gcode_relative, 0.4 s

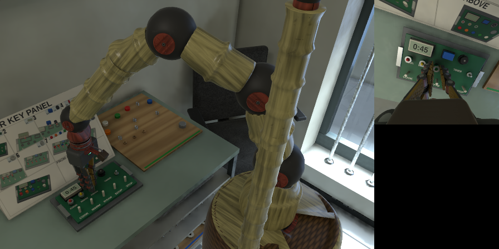R 537 275 63, -1 0 -100, 34 -94 0, 16. Base. Camera -213 612 946, 53 -57 -63, -72 -70 2

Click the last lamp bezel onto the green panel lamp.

G91 G1 X-0.9 Y-0.1 Z-13.9 A0.0 B0.0 C0.0 S8.9
